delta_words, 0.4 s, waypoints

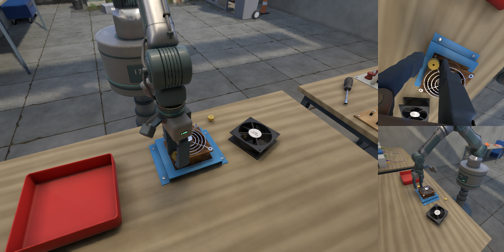R -39 422 348, 0 100 0, -51 -1 86, 38. Camera 503, 0 68 73, 100 -1 0

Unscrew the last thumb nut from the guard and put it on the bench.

R right 14 cw 55
